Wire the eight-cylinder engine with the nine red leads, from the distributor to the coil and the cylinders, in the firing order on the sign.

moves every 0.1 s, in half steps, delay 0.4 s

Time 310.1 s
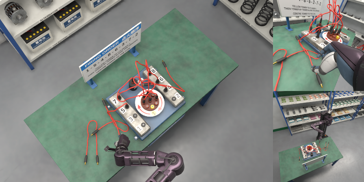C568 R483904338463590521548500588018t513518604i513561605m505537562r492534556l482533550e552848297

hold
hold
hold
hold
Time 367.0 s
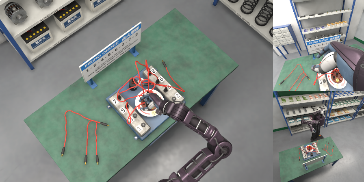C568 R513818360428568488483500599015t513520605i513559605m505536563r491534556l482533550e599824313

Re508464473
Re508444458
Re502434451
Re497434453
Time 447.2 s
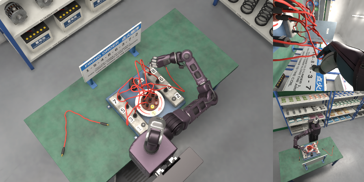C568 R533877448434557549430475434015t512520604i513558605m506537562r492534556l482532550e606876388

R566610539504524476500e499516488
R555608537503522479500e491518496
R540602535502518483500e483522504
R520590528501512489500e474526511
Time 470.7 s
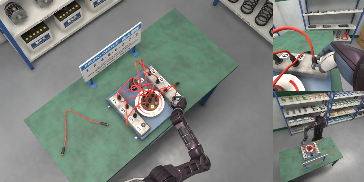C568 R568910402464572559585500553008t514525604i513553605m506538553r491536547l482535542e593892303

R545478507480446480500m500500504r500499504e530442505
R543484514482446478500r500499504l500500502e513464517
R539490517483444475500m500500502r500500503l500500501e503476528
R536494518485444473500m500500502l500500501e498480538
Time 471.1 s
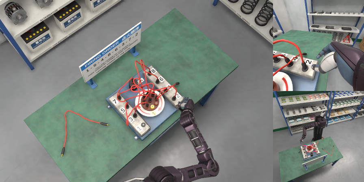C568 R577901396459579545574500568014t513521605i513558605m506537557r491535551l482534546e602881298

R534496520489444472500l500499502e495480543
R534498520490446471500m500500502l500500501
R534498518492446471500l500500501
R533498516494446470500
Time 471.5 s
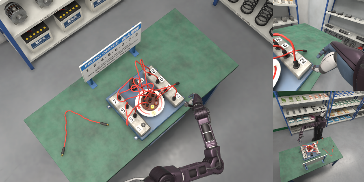C568 R585899398459589520545500589015t513520605i513559605m506537561r492534555l482533549e604875303

R534498518498444469500
R532498519500444469500
R531500517505446470500
R531498515505448472500
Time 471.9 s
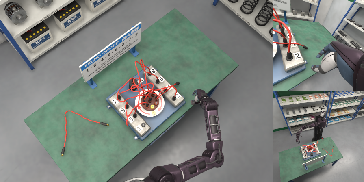C568 R592899401472596503511500599015t513520605i513559605m506537562r492534555l482533550e603869311

R526498512506456476500
R519498509505466480500
R509500504505480488500
hold
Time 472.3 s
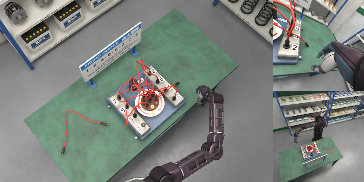C568 R599899405490600498475500597015t513520605i513559605m506537562r492534555l482533550e601864318

hold
hold
hold
hold
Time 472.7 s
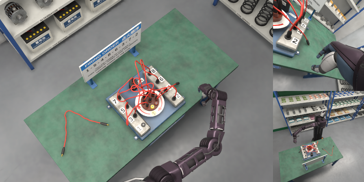C568 R603899406499600500460500592015t513520605i513559605m506537562r492534555l482533550e599862321

R497500497
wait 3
B500499502
B499492512
B498479529
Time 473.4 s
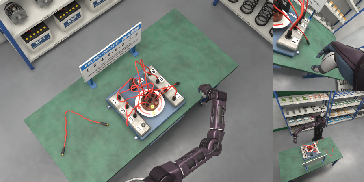C568 R603899406499600500460500592015t513520605i513559605m506537562r492534555l482533550e600862321

B496466547
B496458559
B496456562
B496459558
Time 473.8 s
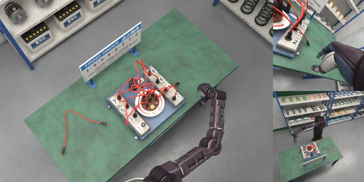C568 R599898410500600501457499590015t513520605i513559605m506537562r492534555l482533550e599862326

B497467546
B498481528
hold
hold
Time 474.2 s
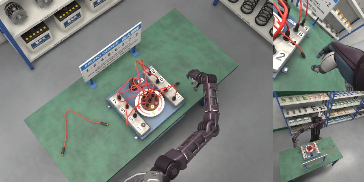C568 R584899433499600500442500582015t513520605i513559605m506537562r492534555l482533550e598862349

hold
hold
hold
hold
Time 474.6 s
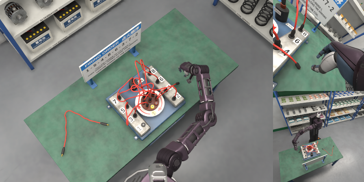C568 R578899439500600500438500579015t513520605i513559605m506537562r492534555l482533550e597863356

hold
hold
hold
hold
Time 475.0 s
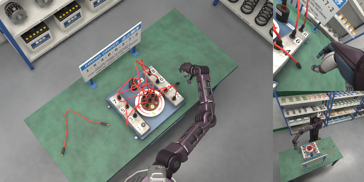C568 R578899439499600500438500579015t513520605i513559605m506537562r492534555l482533550e596862356

R498524500
R496552502
R494582502
R490594498500498500500
R488588494
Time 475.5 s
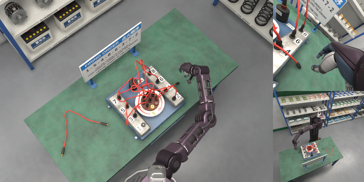C568 R578899439499600500438500579015t513520605i513559605m506537562r492534555l482533550e596863356

R486570490
R490538492
hold
hold
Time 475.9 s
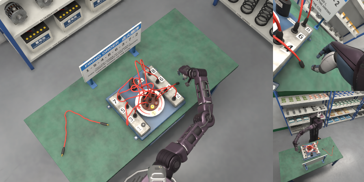C568 R577914439499600500438500578015t513520605i513559605m506537562r492534555l482533550e594868356

hold
hold
hold
hold
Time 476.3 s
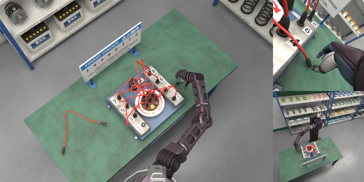C568 R576921438499600500437500578015t513520605i513559605m506537562r492534555l482533550e593870355

R500498498
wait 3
R498512498
R500526498
R498538496
R494536494t500501500
R490530490t500506499i500496499m500500499l501500499
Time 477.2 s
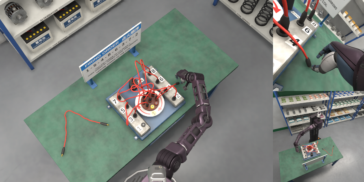C568 R576921438499600500437500578015t513520605i513559605m506537562r492534555l482533550e593871356

R488520488t500502500i500498500m499500500l501500500e502506496
R490510490t500506499i500496499m500500499
Rt500499500i500500501m500500501
Rt500504499i500496499m500500499
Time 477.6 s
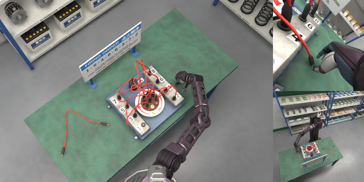C568 R575928438499600500437500578014t513521605i513559605m506537562r492534555l482533550e591874356

Rt500503501i500497501m500500501
Ri500496500
Rt500503501i500497501
Rt500501500i500496500
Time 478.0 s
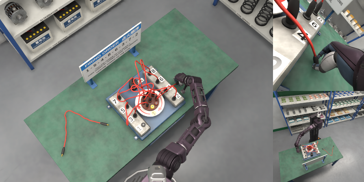C568 R574930437499600500437500578009t513525604i513556605m505537562r492534555l482533550e592874355

Rt500506498i501494498m500500499
Rt501512496i502489496m500500497r500500498l500500498
Rt501517494i502486495
Rm500500497r500500497
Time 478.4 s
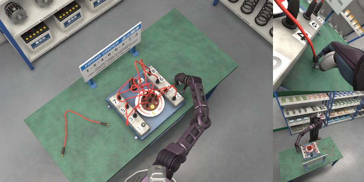C568 R574930437499600500437500578005t513527605i513553606m505537563r492534555l482533550e592874355

Ri502486495m500500497l500500498
Rr500500498
Rm500500497r500500498l501500498
hold
